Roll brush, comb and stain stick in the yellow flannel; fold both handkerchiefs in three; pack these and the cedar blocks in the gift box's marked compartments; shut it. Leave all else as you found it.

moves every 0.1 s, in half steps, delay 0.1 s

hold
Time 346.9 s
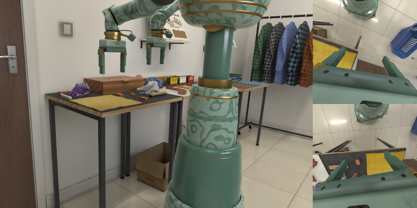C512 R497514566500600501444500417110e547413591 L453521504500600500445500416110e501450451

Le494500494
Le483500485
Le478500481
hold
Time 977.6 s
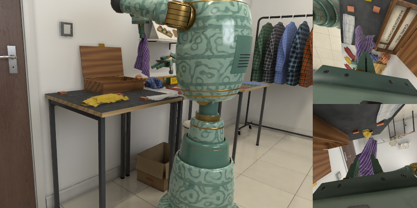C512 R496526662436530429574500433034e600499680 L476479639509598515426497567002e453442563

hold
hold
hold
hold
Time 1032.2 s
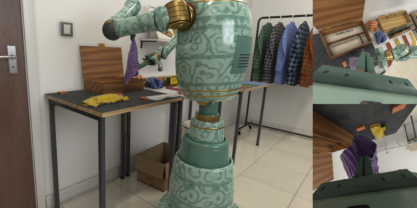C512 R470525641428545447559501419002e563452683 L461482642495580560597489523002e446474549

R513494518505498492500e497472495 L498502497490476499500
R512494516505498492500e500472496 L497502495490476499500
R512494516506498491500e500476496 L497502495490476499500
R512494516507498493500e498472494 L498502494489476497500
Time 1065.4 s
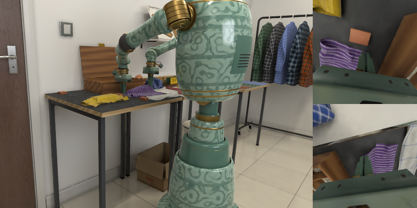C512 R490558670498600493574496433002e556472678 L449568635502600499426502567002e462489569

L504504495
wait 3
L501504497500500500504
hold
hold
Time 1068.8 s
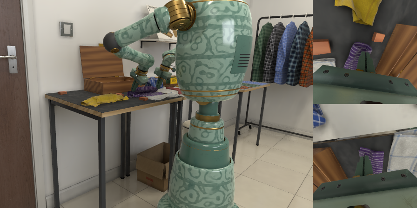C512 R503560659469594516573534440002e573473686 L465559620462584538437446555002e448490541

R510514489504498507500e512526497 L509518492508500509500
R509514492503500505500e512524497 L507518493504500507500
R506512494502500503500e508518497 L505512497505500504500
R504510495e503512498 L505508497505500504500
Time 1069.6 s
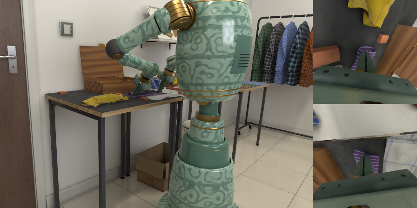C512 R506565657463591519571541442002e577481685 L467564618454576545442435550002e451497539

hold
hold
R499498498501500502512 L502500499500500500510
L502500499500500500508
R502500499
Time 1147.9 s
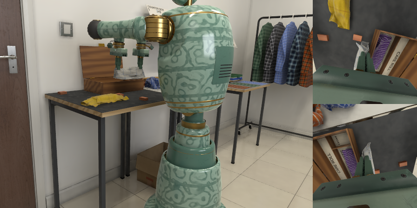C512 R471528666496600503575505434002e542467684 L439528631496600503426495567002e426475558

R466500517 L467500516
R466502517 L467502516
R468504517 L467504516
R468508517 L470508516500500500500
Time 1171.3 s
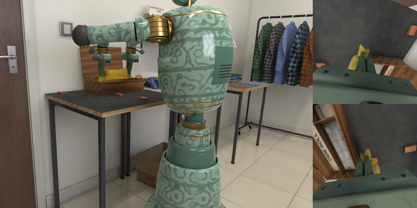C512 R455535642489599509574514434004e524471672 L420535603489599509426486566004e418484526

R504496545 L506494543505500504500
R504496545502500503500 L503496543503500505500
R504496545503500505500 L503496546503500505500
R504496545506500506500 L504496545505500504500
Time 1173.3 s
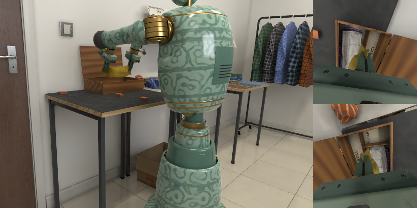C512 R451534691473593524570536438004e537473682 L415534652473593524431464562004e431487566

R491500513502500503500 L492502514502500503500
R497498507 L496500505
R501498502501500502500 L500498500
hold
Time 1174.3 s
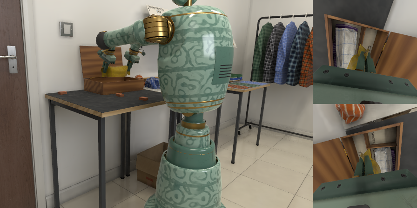C512 R449535695471592526569539438004e537475681 L413535655471592526432461562004e433487569

L502496499501500502500
R502496499e503506508 Le489510497
Re502510511 Le487514501
Re500514512 Le484518501
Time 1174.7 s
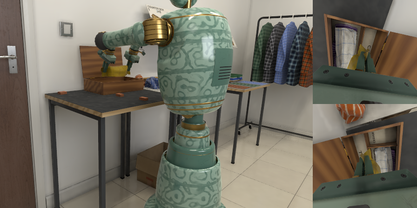C512 R449535694471592526569539439004e537475682 L414535655470592526432460561004e432488569

Re500512512 Le485516502
Re500514512 Le483518503
Re501516513 L502494499e483520503
Re501516513 Le483520503
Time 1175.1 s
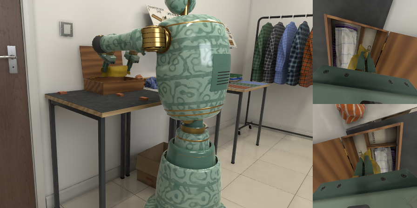C512 R449535695471592526569539438004e537478685 L414535655470592526432460562004e429492569

Re500516512 Le483518503
Re499516513 L499498498e484518505
Re499518513 Le484518505
Re497518511 Le484518505
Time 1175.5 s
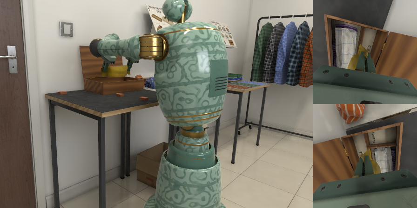C512 R449534695471592526569539438004e537482688 L413534655470592526432460561004e425497570

Re497516511 Le485516507
R502498499e497518511 Le485516507
R502500499e497518511 Le485516507
Re496516509 L500500500e487516506
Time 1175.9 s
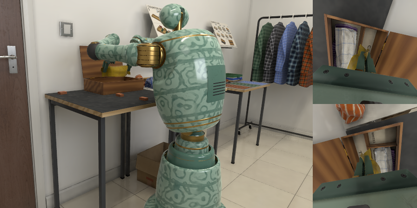C512 R448534695471592526568539438004e537486690 L413534655470592526432460562004e421501571

Re497514507 Le490512506
R502498499e499510506 Le493508504
R502500499e498508504 L501500497e495506503
Le497506502
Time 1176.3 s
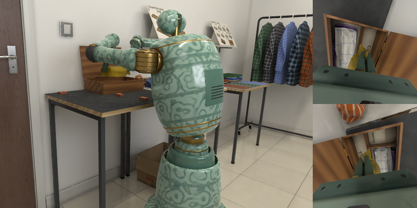C512 R448535695471592526568539438004e536489692 L413534655470592526432460561004e419503572

hold
hold
hold
L502500499
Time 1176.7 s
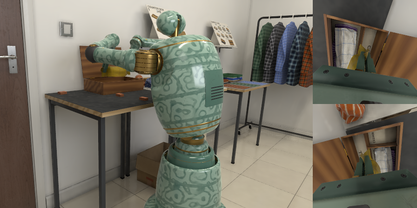C512 R448534694471592526568539438004e536490692 L413535655470592526432460562004e418504572

hold
R498500504 L497500502
R491500508 L493498507
R484500515503500501500 L485500514
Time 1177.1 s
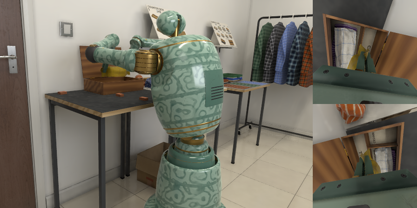C512 R448535695471592526569539438004e536490692 L413535656470592526432460562004e419504572

R479502520 L478502518
R478502521504500502500 L477502519503500501500
R478502521 L478502518504500502500
R478504518502500503500 L480504517
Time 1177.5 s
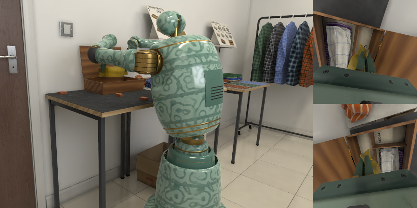C512 R443536700470592527568540439004e532491691 L408535660470592527432460561004e421505576

R478506518 L480504517502500503500
R480506517504500502500 L482506516
R482506516 L482506513
R484510515 L482508513
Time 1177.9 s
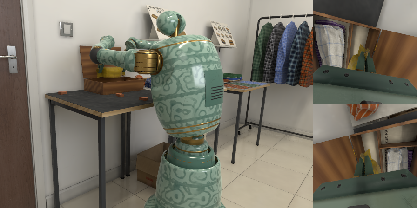C512 R438537704469591529568542440004e528493689 L404537664469591527432459561004e423506579

R484514515501500502500 L482514513504500502500
R484518515 L484518515
R484520512502500503500 L484520512
R489522509 L488522507501498502500
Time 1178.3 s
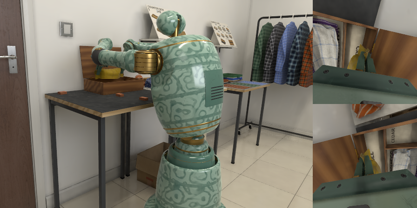C512 R434541707468590529568543440004e524495687 L400541667469591529433458561004e424508581

R494524506 L494524506
R497524502 L497526502501500502500
R498528501 L498528501
R500528500 L500528500
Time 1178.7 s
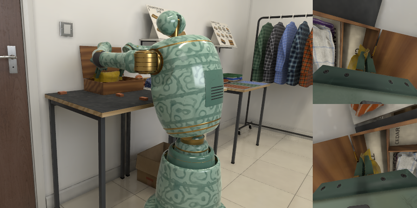C512 R433547708468590529567544440004e523499687 L398547669468590529433457560004e425511582

R502528499 L502530499
R502530499 L501530497
R502530499 L499528498
R502528499 L502526499
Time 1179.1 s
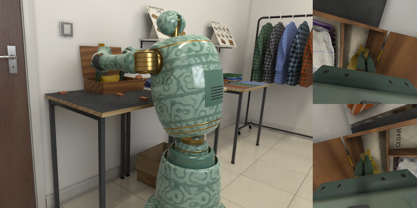C512 R432554708468590529567544440004e523503688 L398554669468590529433457560004e425515582

R502522499 L503522498
R502516499 L502516499
R502510499 L501512497
R502504499 L501506497
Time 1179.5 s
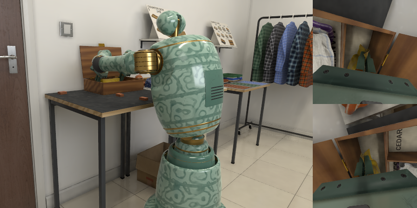C512 R433559708468590529567544440004e523506688 L398559669468590529433457560004e425518581

R502500499
L502498499
hold
hold
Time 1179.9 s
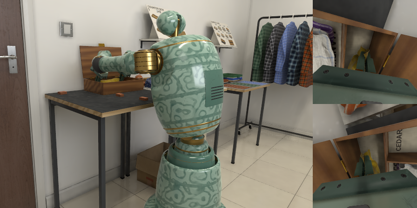C512 R433560708468590529567544440004e523507688 L398559669468590529433457560004e425518581

R502502499 L502502499
R503510498 L502510496
R505514497 L504514495
R505514497 L504514495
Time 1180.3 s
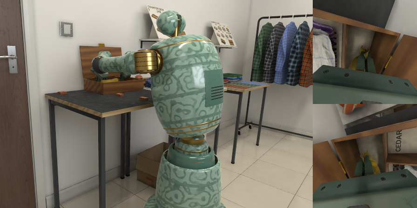C512 R433561708468590529567544440004e523507688 L398561668468590529433456560004e425519581

R503510498 L502510496
R502504499
hold
hold
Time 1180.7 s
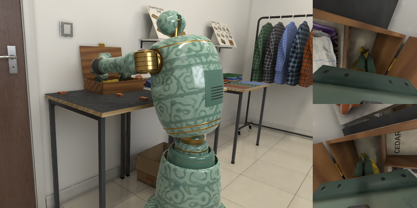C512 R433563708468590529567544440004e524508688 L399563668468590529433456560004e425520580

hold
R500500500500500500529 L502500499500500500529
hold
hold
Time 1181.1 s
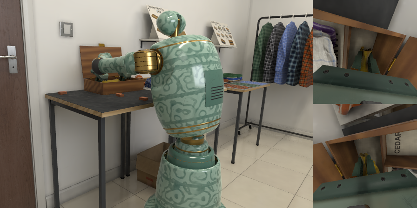C512 R433563708468590529567544440027e524508688 L399563668468590529433457560032e425520580

hold
hold
hold
R502496499 L500496500
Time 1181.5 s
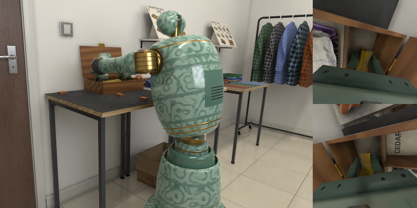C512 R433563708468590529567544440033e524509688 L399563668468590529433457560033e425520580

R503494498 L502492499
R503488498 L503488498
R504480495 L504480495
R507472493 L507472493
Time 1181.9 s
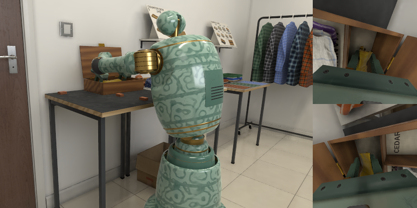C512 R434561708468590529567544440033e524508689 L399561668468590529433457560033e424520580

R511464491 L510464489
R513456487 L513456487
R516448485 L515448486
R518444484 L518444484e489466490
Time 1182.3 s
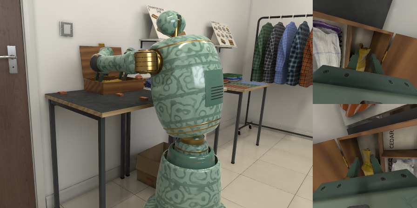C512 R436553706467590529567544440033e526503690 L401553665468590529433456560033e423517578

R521442480 L522442482
R524444478 L524444478
R526450477 L526450477
R526460477 L524460478
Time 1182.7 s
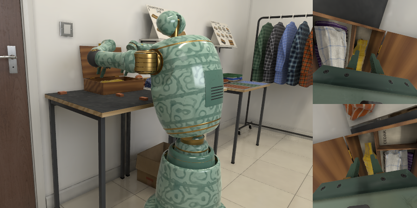C512 R441541701467590529567544440033e530496691 L406540661467590529433456560033e420510575

R522472482 L520472483
R513484487 L515484486
R507492493 L507492493
hold
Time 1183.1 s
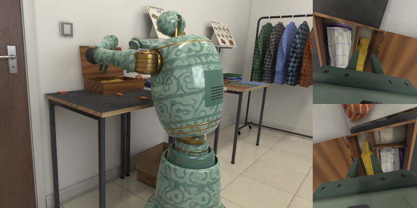C512 R444536698467590529567544440033e534492692 L410535658467590529433456560033e419506573

hold
R500500500
R500500496502498499517 L498498497500500500517
R502498485502494496500 L492498491
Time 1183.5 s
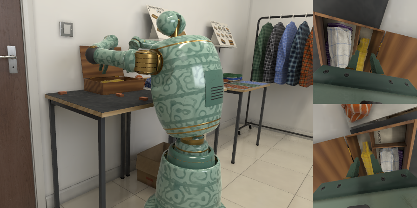C512 R445536698468590529567544440035e534492692 L410535658468590529433456560035e419506573

R502498470500486493500 L485500484501500497500
R505500455500478488500 L475500475500500496500
R504500443501474487500 L466500469498500494500
R504498439501472487500 L465500467498498494500
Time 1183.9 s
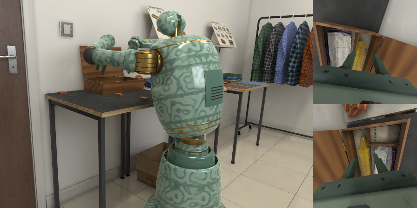C512 R445536690470592526577539450050e533491691 L405535654470591529432458560050e417506570

R507500439500472486500 L465500467
R506500442500472486500 L466500469498500497500
R505498440500472486500 L468500468498500494500
R505500440500472486500 L467500466498498494500
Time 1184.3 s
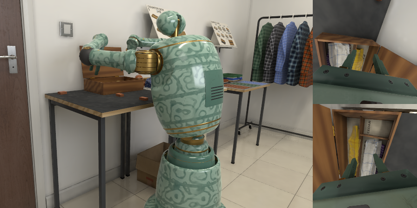C512 R446536677475594521590531468050e529488688 L397536647473592528430462560050e414507563

R505502440500472486500 L465500467500498496500
R504502443500472486500 L465500470500500496500
R503504444499472487500 L465502470500500496500
R500506448498472489500 L465506470498498494500
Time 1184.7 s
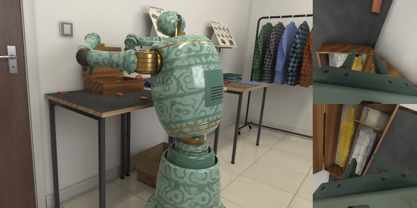C512 R447537664481597517597521489050e524485684 L390536640477593527428465560050e412508558

R499508449497470492500 L466508472498498494500
R499510449497470492500 L464510473497498495500
R497510450497470492500 L464510473497498495500
R495510451497470492500 L465512475497496495500
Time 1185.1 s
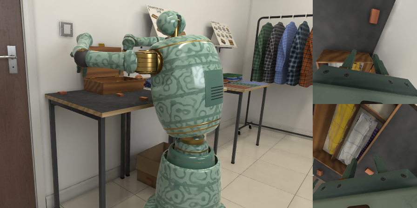C512 R446539653485598512598514511050e520485681 L381538634481595525426469559050e410509554

R498510452499470491500 L463514476497496495500
R498510452499470491500 L463514476498498494500
R498510452497470492500 L465512475498498494500
R498512452497470492500 L465514475497496495500
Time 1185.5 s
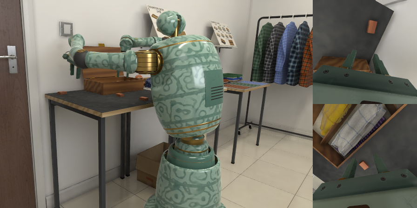C512 R445541642490599508594507534050e514486676 L373542628485596523423474558050e410510553

R498512456497470492500 L465516477497496495500
R500512462497470492500 L465518477497496492500
R499514465497472492500 L466520479496496493500
R499524461497474492500 L469526484497498495500
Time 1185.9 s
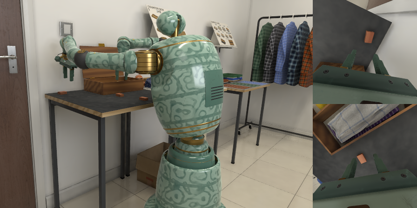C512 R445544633494600504584502555050e509487671 L365546623490597521420480557050e410511554

R498532459497474495500 L473528487498498497500
R500534467495476496500 L477528491496498498500
R502532477496480498500 L483524496496498498500
R502524485498484497500 L490518499496498498500
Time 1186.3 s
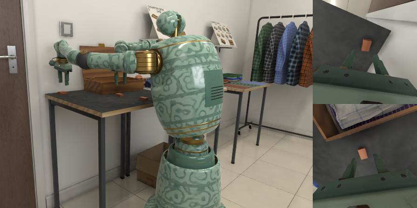C512 R445552625498600501572500570050e505490667 L359552621494598518419484556050e412512558

R503516489499490498500 L493512497
R501506494500496500500
R502500499500498500500
hold
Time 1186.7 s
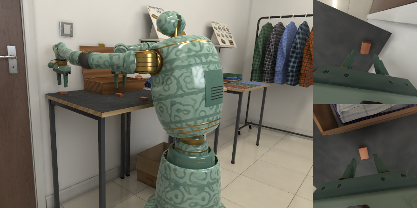C512 R445555623500600500567500574050e503493666 L358555621494598517418486556050e413512562

hold
R499506498500502500492 L500506500497500502492
R499512498 L497512499493500504500
R497520499500502500500 L497518499488500507500
R497526499500504500500 L497524499486500509500
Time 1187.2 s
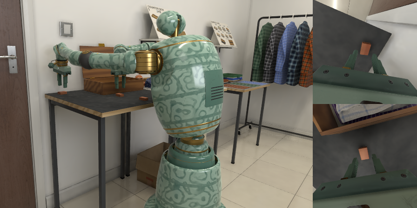C512 R444556623500600500567500574042e503494666 L358556621493599514418486556042e414512563

R499530498 L497526499488500507500
R499528498 L497526499492500505500
R499524498 L498524501
R500520500 L500520500499500503500
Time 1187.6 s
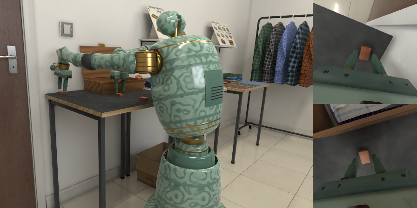C512 R444563623500600500569500573042e502498666 L357562621488599505419487557042e416513567

R502516499 L500514500
R502512499 L500508500
L501504502
hold
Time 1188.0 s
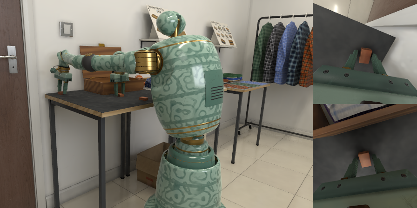C512 R444567623500600500569500573042e501500666 L356566621487599505419486557042e416515568

hold
hold
R502498499500500500496 L502498499500500500496
hold
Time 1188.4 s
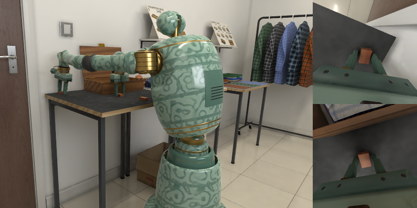C512 R444567623500600500569500573041e501500666 L356566621487599505419486557042e416515568

R502498499500500500496 L502498499500500500496
hold
R500500500500500500496 L500498500500500500496
hold
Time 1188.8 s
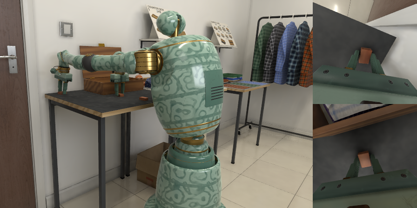C512 R444567623500600500569500573030e501500666 L357566621487599505419486557031e416515568

R502500499500500500496 L502498499500500500496
hold
L501498497500500500496
L500498500
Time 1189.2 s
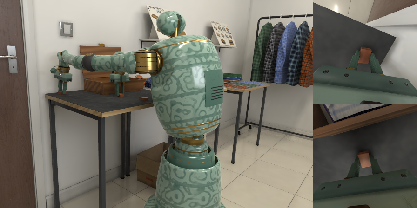C512 R444567623500600500569500573029e501500666 L357566621487599505419486557030e416515568

hold
hold
hold
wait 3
R501486502 L503486498
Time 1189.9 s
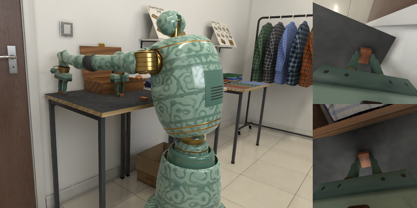C512 R444567623500600500569500573029e501500666 L356566621487599505419487557030e416515568

R502472503 L508472495
R506458506 L517460489
R510450508500502500500 L528456485
R511452514500508500500 L540464482e477496441
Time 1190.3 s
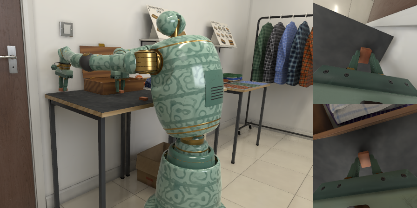C512 R444560624500600500569500573029e502497666 L359560619486599505419486557030e414515564

R515460524500516500500 L550478478501504497500
R517466532501524502500 L556486477
R520470535501528502500 L559488477498504497500
R523472540500530500500 L559488477498504497500
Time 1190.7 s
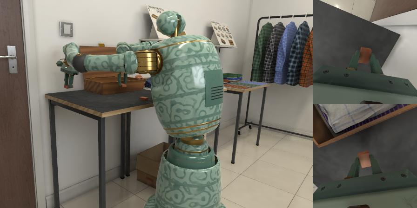C512 R448552630499600500578501562029e507491671 L370555615486599505420486559030e409515550

R524470542500530500500 L557488478
R524470542502530499500 L556488477501504497500
R525470543502532499500 L557488478
R523472544500532500500 L559490482499504498500
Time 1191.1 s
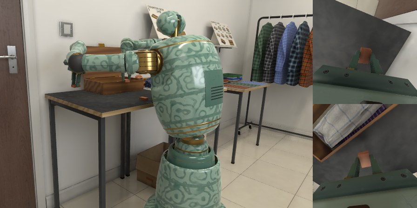C512 R452545639499600501591501542029e514488677 L382552610487599506422486561030e408514540

R522474546501530502500 L561494488498504497500
R517480546501530502500 L562498497
R514486548500530500500 L562502501499502498500
R509490551500530500500 L561504507
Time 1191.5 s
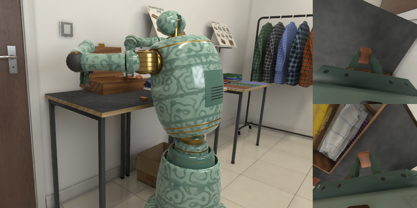C512 R457540650498600501598502519029e521486682 L395552608488599505423488563030e407513535

R505494553500530500500 L561504511499502498500
R505496553502530499500 L561506511499502498500
R506498555502530499500 L559506510499502498500
R506496555500530500500 L559506510499502498500
